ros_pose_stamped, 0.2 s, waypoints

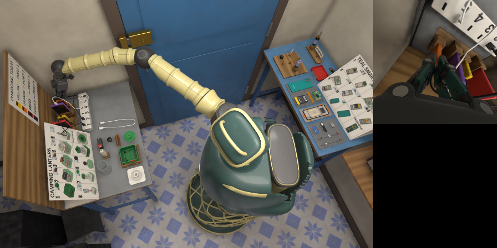R 1030 -491 969, 35 21 -91, -52 86 0, 8. Base. Camera 252 319 2322, 1 -41 -91, -100 1 -1
pose: {position: {x: 1.0297, y: -0.4914, z: 0.9690}, orientation: {x: -0.263, y: 0.942, z: 0.055, w: 0.199}}
gripper: {position: 0.0080}
base: {forward: 0.0000, left: 0.0000, turn_left: 0.000}

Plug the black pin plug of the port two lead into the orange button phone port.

pose: {position: {x: 1.0293, y: -0.4914, z: 0.9632}, orientation: {x: -0.264, y: 0.943, z: 0.056, w: 0.194}}
gripper: {position: 0.0002}
base: {forward: -0.0001, left: 0.0000, turn_left: 0.000}
